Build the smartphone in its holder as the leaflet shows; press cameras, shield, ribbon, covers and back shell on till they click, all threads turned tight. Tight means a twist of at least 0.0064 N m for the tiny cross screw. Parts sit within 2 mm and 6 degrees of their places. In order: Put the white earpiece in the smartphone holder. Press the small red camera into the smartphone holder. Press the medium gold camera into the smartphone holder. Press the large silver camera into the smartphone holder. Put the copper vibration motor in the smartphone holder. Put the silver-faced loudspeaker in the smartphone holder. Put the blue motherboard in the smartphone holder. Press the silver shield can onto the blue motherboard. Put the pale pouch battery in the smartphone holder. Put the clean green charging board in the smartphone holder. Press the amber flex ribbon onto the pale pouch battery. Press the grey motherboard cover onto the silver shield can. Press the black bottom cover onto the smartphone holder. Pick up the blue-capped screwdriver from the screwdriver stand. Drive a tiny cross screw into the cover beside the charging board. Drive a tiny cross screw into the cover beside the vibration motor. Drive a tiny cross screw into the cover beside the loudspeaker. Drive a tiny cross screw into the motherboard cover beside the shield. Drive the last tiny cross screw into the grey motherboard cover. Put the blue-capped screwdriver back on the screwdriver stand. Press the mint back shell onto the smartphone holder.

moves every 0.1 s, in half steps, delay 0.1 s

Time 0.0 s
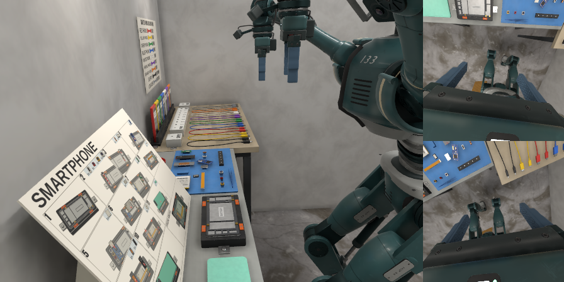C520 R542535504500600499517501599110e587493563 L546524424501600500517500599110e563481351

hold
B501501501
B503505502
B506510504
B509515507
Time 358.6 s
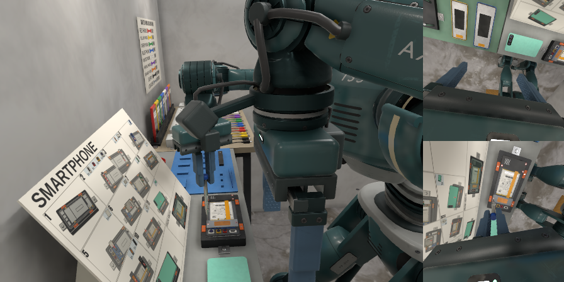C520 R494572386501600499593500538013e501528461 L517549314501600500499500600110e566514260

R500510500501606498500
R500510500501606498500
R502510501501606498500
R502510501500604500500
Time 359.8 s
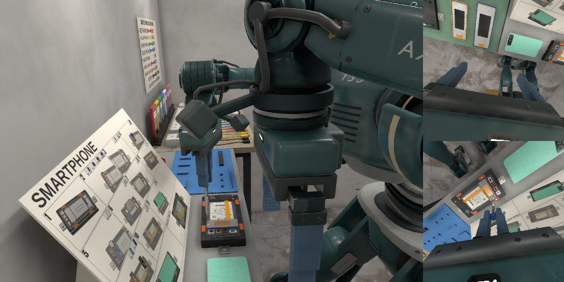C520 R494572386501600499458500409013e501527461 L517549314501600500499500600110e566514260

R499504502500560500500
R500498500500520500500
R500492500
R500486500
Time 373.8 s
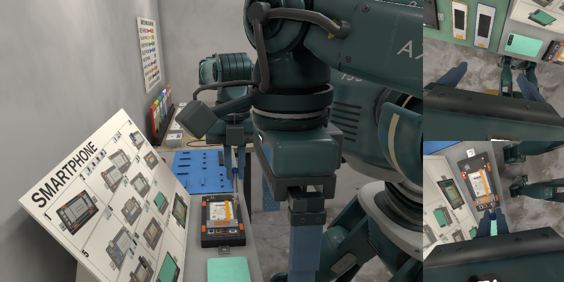C520 R510569386501600500600499509013e501524461 L517549314501600500499500600110e566514260

R500500500500384500500
R500500500501382498500
R500500500501384498500
R500502500500384500500e501492503
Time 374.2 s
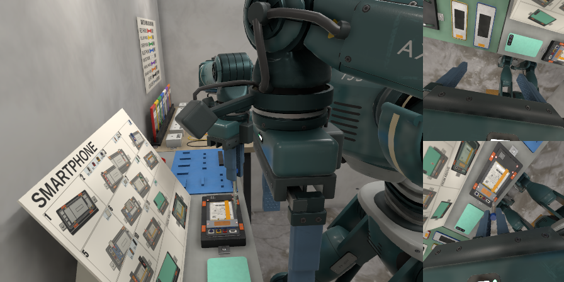C520 R510569386501600500555500583013e501526460 L517549314501600500499500600110e566514260

R499502502500384500500e502474504
R499498502500384500500
R498498499500384500500
R498504499500384500500
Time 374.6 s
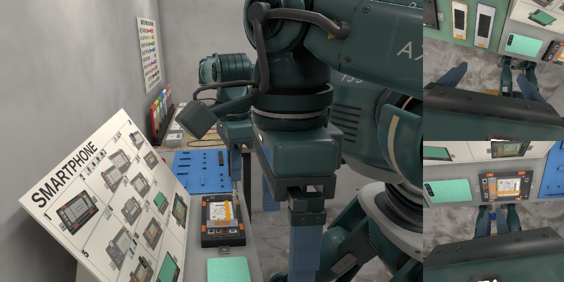C520 R509569386501600500470500595013e501523461 L517549314501600500499500600110e566514260

R498506499500384500500
R500508500500384500500
R502508501500392500500
R503506499500432500500
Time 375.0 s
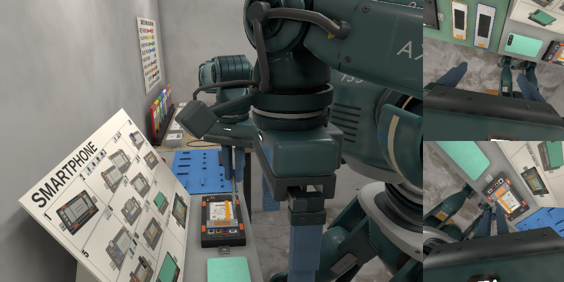C520 R509570386501600500407501537013e501526461 L517549314501600500499500600110e566514260

R503504499500476500500
R504504500
hold
R500502500
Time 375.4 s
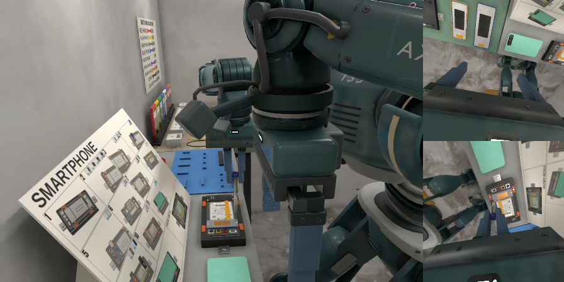C520 R510571386501600500400501507013e501528461 L517549314501600500499500600110e566514260

R500502500
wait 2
R498498499
R496496500
R498496499
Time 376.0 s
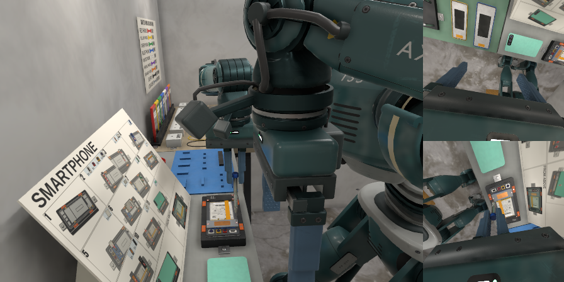C520 R510571386501600500400501507013e501528461 L517549314501600500499500600110e566514260

R503500499
R504502500
R502504501
hold
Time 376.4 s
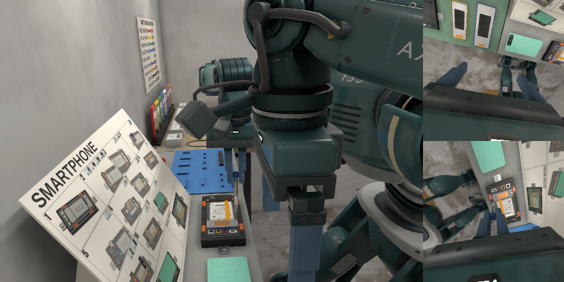C520 R510571386501600500400501507013e501528460 L517549314501600500499500600110e566514260

R500502500
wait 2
R502506501
R502508501500508500500
R502508501501550498500
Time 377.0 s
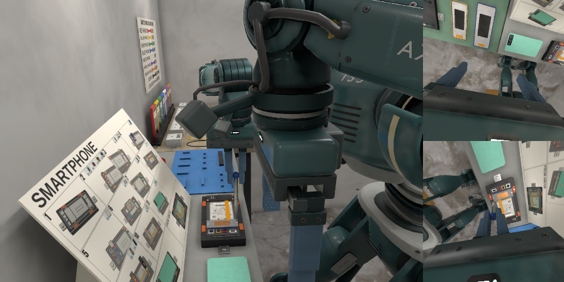C520 R510571386500600499400501508013e501528461 L517549314501600500499500600110e566514260

R500508500501594498500
R500508500501612498500
R501508503500618500500
R501508503500618500500
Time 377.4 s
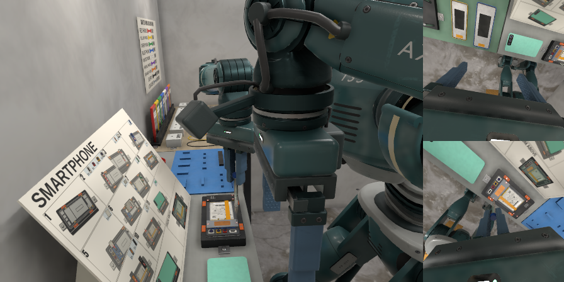C520 R510571386501600500429501570013e501527460 L517549314501600500499500600110e566514260

R502508501501616498500
R500508500501616498500e500492500
R500508500500620500500e501490503
R499508502500618500500e501494503
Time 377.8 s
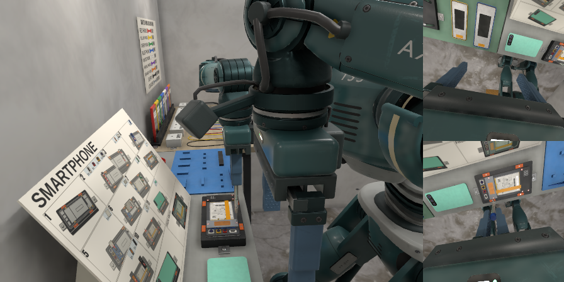C520 R510571386501600500509500600013e501525461 L517549314501600500499500600110e566514260

R499508502500618500500e501496503
R499508502500618500500e501496503
R502508501501618498500e501492498
R502508501501618498500
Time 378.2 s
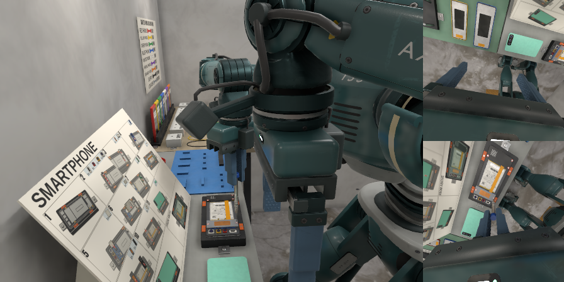C520 R510571386501600499577500564013e501523461 L517549314501600500499500600110e566514260

R502508501503618499500
R501508503503618499500
R499508502500618500500
R499508502500618500500
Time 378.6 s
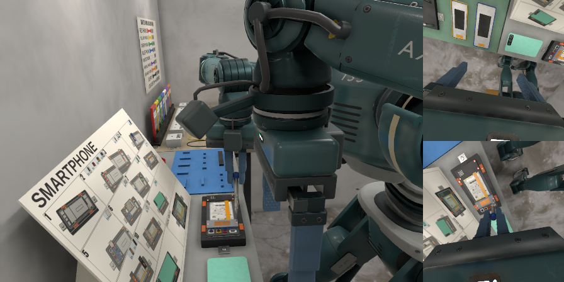C520 R510571386501600499595499470013e501521461 L517549314501600500499500600110e566514260

R500508500501618498500
R502508501501616498500
R502508501501618498500
R501508503501618498500
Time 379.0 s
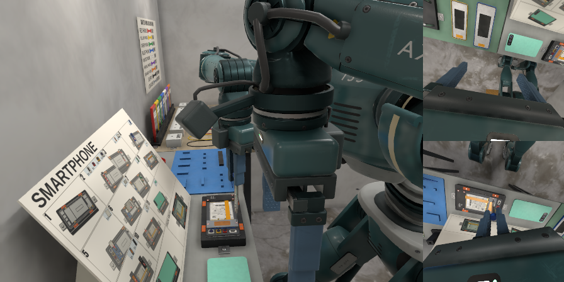C520 R510571386501600499537499407013e502519462 L517549314501600500499500600110e566514260

R499508502503620499500
R500508500503620499500
R500508500502618501500
R501508503500616500500
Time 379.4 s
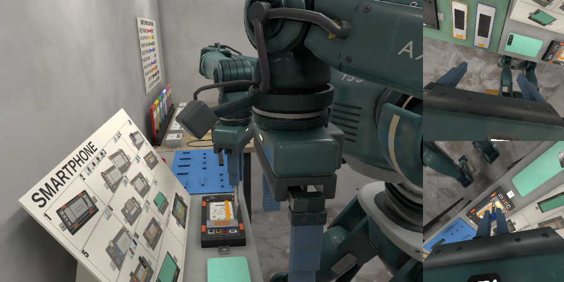C520 R510571386501600499459500409013e502516462 L517549314501600500499500600110e566514260

R501508503500608500500
R499502502501568498500
R500498500503524499500
R500490500
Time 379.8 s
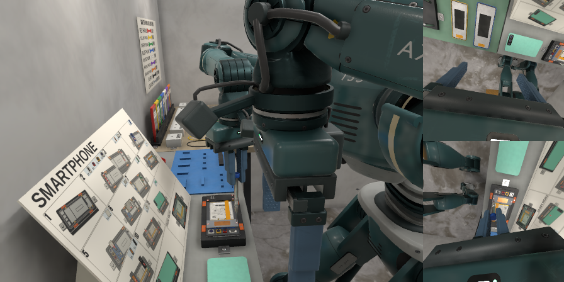C520 R510571386501600499408501460013e503514462 L517549314501600500499500600110e566514260

R500484500
R500488500
hold
hold
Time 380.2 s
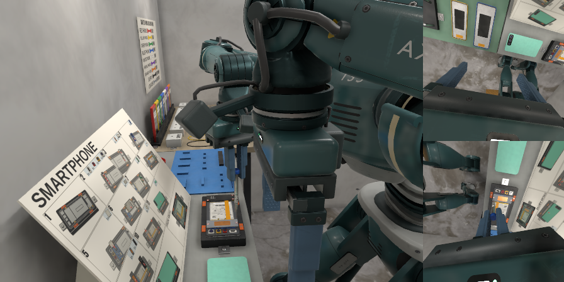C520 R510569386501600500408501460013e503512462 L517549314501600500499500600110e566514260

hold
R500500500498454499500
R498500499498408499500
R498500499500394500500
R500502500502392501500
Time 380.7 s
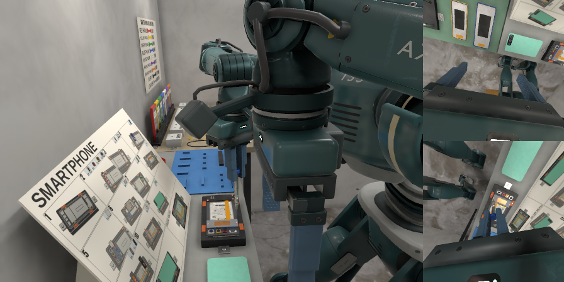C520 R510569386501600499427500432013e503514462 L517549314501600500499500600110e566514260

R500500500500394500500
R500500500500394500500
R499500502500392500500
R500500500500392500500
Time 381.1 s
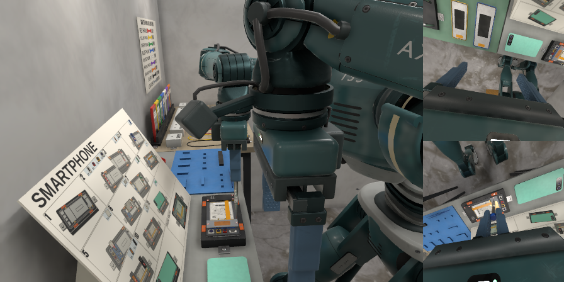C520 R510569386501600500500500400013e502517461 L517549314501600500499500600110e566514260

R500500500500390500500
R498500499500392500500
R498500499500392500500
R500500500500392500500
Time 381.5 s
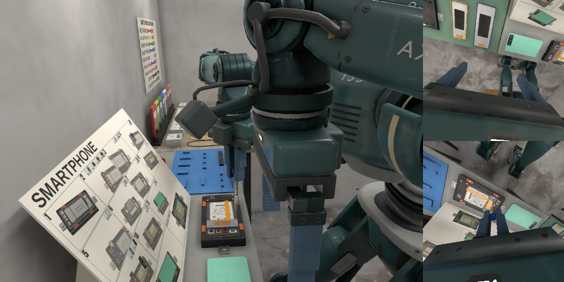C520 R510569386501600500574499433013e501520461 L517549314501600500499500600110e566514260

R500500500500392500500
R500500500500392500500
R500500500501392498500
R500500500501392498500
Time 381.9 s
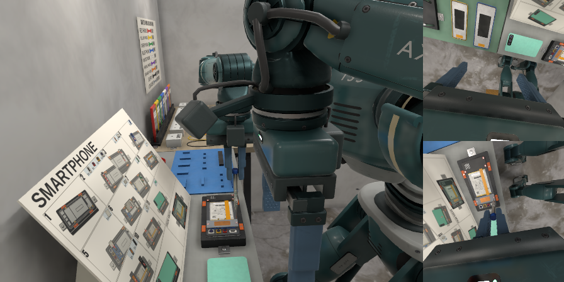C520 R510569386501600500600499509013e501523461 L517549314501600500499500600110e566514260

R498502499498390499500
R498500499498392499500
R500500500500392500500
R500500500500390500500
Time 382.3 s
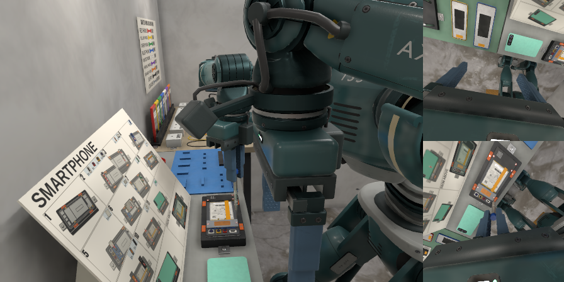C520 R510569386501600499561500580013e501525461 L517549314501600500499500600110e566514260

R500500500500390500500e500500500
R500500500500394500500
R500500500500392500500e500498500
R500500500500390500500e502478501
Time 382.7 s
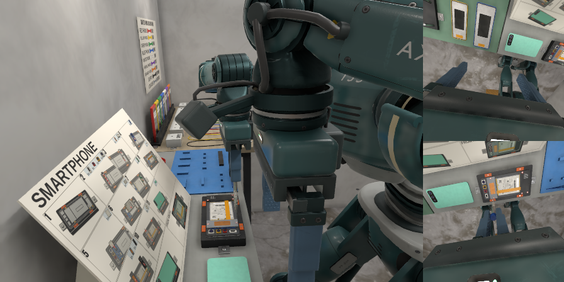C520 R510569386501600500492501600013e501526460 L517549314501600500499500600110e566514260

R498504499500392500500
R498506499500392500500
R500506500500394500500
R500506500500400500500
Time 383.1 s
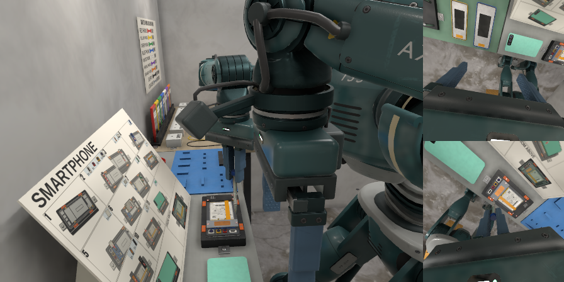C520 R509570386501600500415501553013e501525460 L517549314501600500499500600110e566514260

R503506499500438500500
R504504500500478500500
hold
R502502501
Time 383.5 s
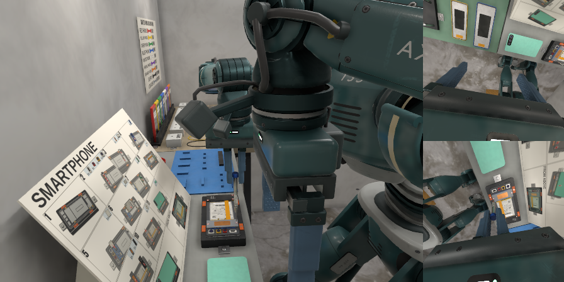C520 R510571386501600500400501507013e501526460 L517549314501600500499500600110e566514260

R500504500500500500500
R500504500
hold
hold
R497498501
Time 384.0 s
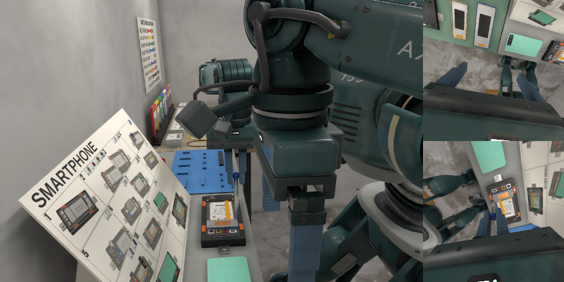C520 R510571386501600500400501507013e501527460 L517549314501600500499500600110e566514260

R496496500
hold
R503500499
R503502499
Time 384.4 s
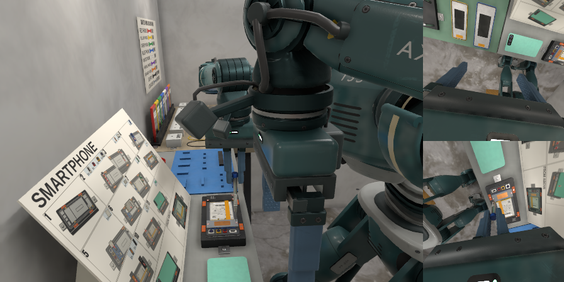C520 R510571386501600500400501507013e501526460 L517549314501600500499500600110e566514260

R502504501
hold
R500502500
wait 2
R502506501
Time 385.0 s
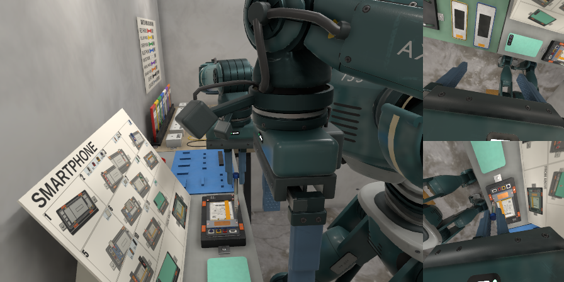C520 R510571386501600500400501507013e501527460 L517549314501600500499500600110e566514260

R502508501500508500500
R501510503500548500500
R501510503501592498500
R501510503501614498500
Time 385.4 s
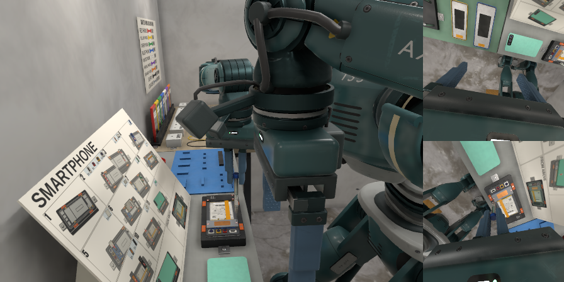C520 R510571386501600499405501532013e501526461 L517549314501600500499500600110e566514260

R499510502501618498500
R501510503501618498500e501492503
R501510503501616498500e501492503
R502510501500620500500e501494503
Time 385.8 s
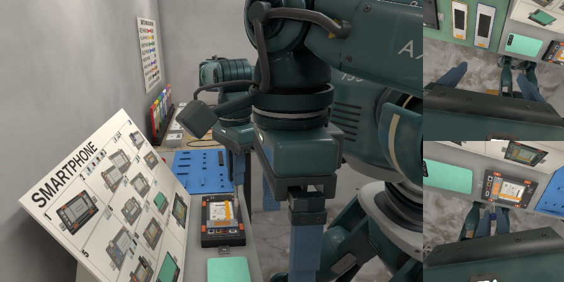C520 R510571386501600499465501594013e501525461 L517549314501600500499500600110e566514260

R502510501501618498500
R500510500501618498500
R500510500501618498500
R502510501500618500500
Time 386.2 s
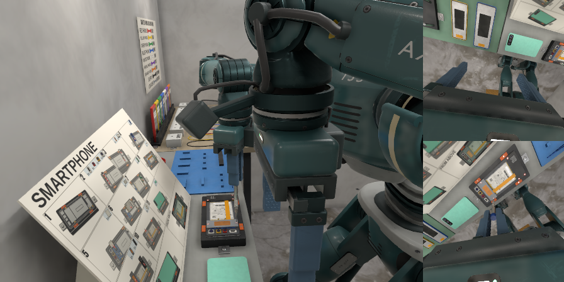C520 R510571386501600499551500586013e501523461 L517549314501600500499500600110e566514260

R502508501500618500500
R502508501501618498500
R500508500501618498500
R502508501501618498500
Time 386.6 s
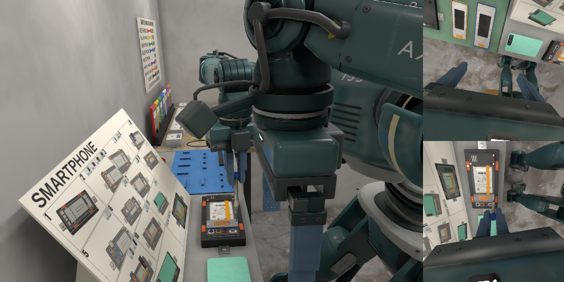C520 R510571386501600499599499514013e501521462 L517549314501600500499500600110e566514260

R502508501501618498500
R502508501501616498500e502486501
R502508501501618498500
R501508503501618498500
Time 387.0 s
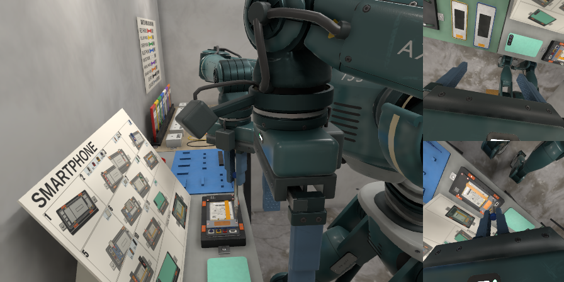C520 R510571386501600499580499440013e502518462 L517549314501600500499500600110e566514260

R501508503501620498500
R502508501503618499500
R502508501503616499500
R502508501501618498500
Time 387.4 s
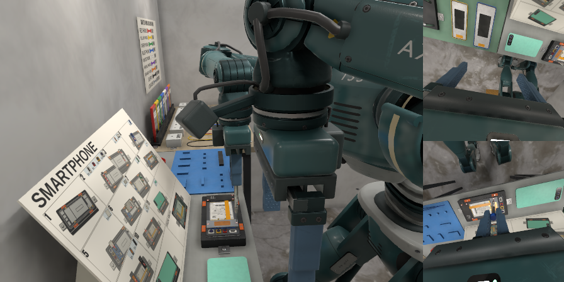C520 R510571386501600500492500400013e502515462 L517549314501600500499500600110e566514260

R502508501500618500500
R502508501501618498500
R500508500501610498500
R500504500501568498500
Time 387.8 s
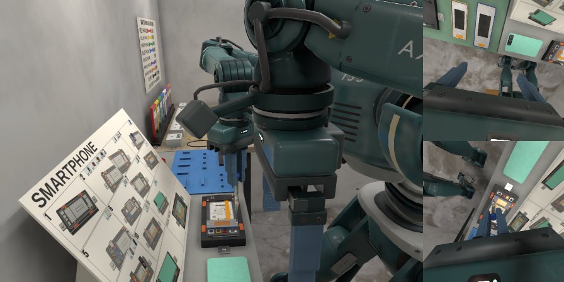C520 R510571386501600499424500435013e503512462 L517549314501600500499500600110e566514260

R500498500
R500490500500504500500
R500484500
hold
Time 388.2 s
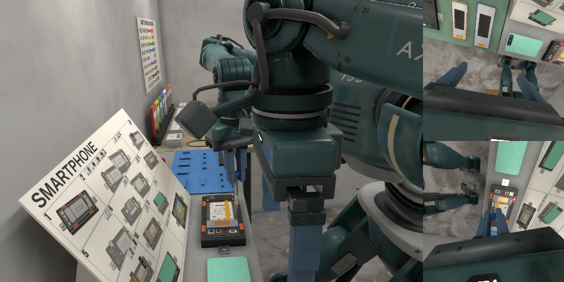C520 R510570386501600499408501460013e503510462 L517549314501600500499500600110e566514260

hold
R500500500
hold
R500500500500492500500
R500500500500450500500
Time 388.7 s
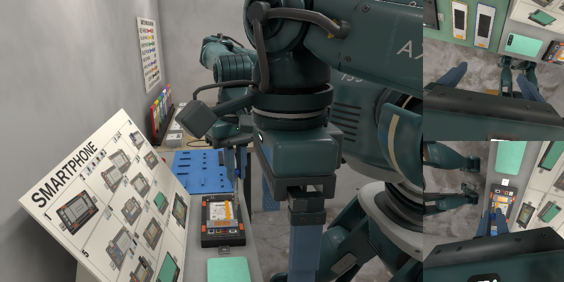C520 R510569386501600499408501460013e503510462 L517549314501600500499500600110e566514260

R500500500500406500500
R498500499500388500500
R498500499500384500500
R500500500500384500500
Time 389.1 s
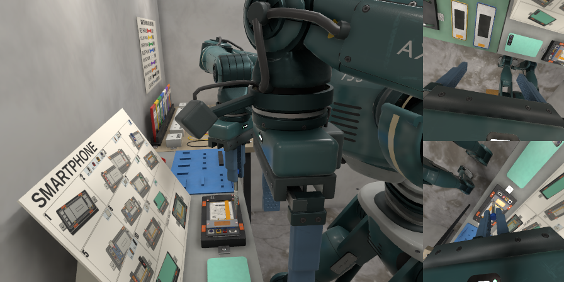C520 R510569386501600500446500416013e503513462 L517549314501600500499500600110e566514260

R500500500500384500500
R500500500500384500500
R500500500500384500500e498510499
R500500500500384500500
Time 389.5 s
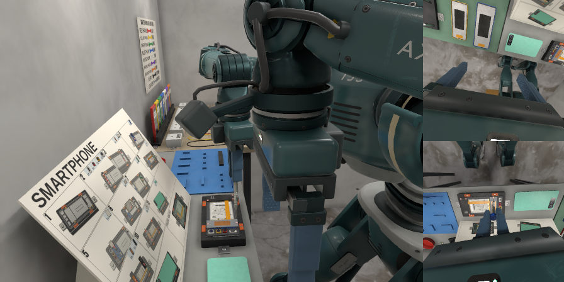C520 R510569386501600500521499402013e502517461 L517549314501600500499500600110e566514260

R498500499500382500500
R498500499498384499500
R500500500498384499500
R500500500500384500500
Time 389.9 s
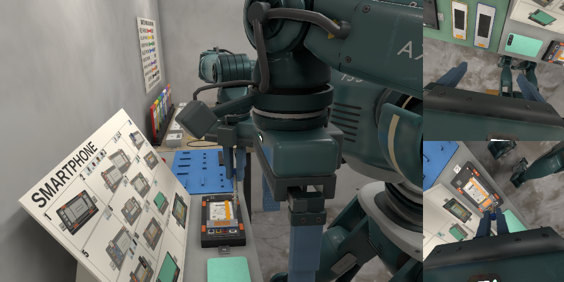C520 R510569386501600500593499465013e502519461 L517549314501600500499500600110e566514260

R500500500500384500500
R500500500500384500500
R500500500500384500500
R500500500500384500500
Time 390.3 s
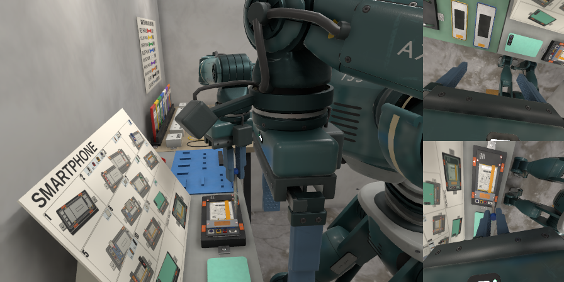C520 R510569386501600500591499541013e501522461 L517549314501600500499500600110e566514260

R498500499500384500500
R498500499500384500500
R500500500500384500500
R500500500500384500500
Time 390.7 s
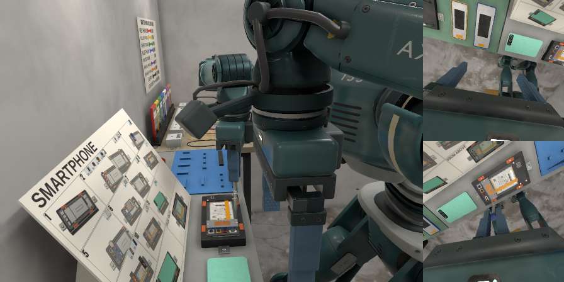C520 R510569386501600500514500599013e501525460 L517549314501600500499500600110e566514260

R500502500500384500500e500504500
R498504499500384500500
R497504501500384500500
R499506502500382500500
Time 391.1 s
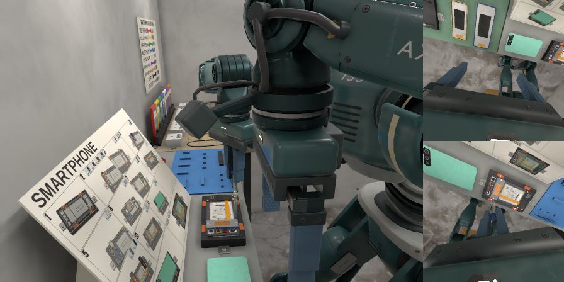C520 R510569386501600499441501581013e501526460 L517549314501600500499500600110e566514260

R500506500500390500500
R503506499502432501500
R504504500
R504504500500496500500
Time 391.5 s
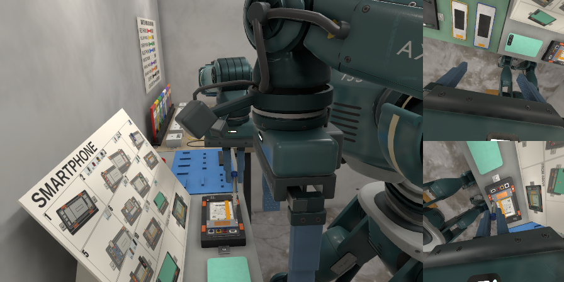C520 R509571386501600499401501512013e501528460 L517549314501600500499500600110e566514260

hold
R500502500
R500502500
hold
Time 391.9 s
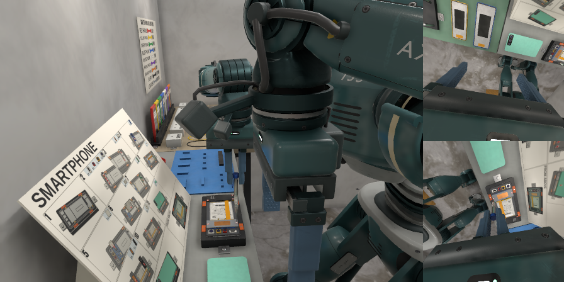C520 R510571386501600500400501508013e501528460 L517549314501600500499500600110e566514260

hold
R500504500
R502508501500508500500
R501508503500550500500
R501508503500594500500
R501508503501614498500
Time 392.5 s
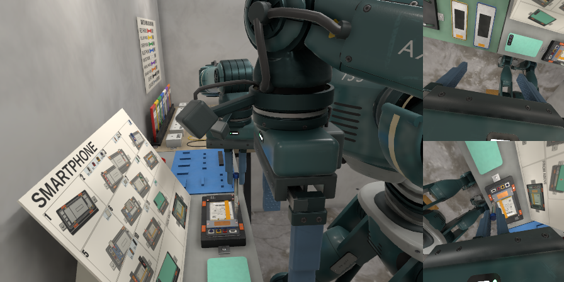C520 R510571386500600499403501524013e501528460 L517549314501600500499500600110e566514260

R501508503501616498500
R499508502501618498500
R500508500501618498500
R502508501501618498500
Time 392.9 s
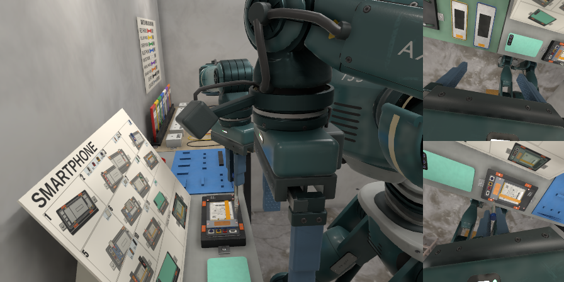C520 R510571386501600499456501590013e501528461 L517549314501600500499500600110e566514260

R502508501500616500500
R502508501500618500500
R500508500501618498500
R500508500501618498500
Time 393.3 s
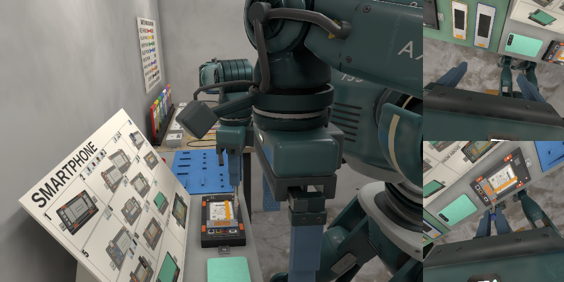C520 R510571386501600499532501595013e501526461 L517549314501600500499500600110e566514260

R502508501501618498500
R502508501500618500500e501490503
R502508501500618500500e501490503
R502508501501618498500e501490498
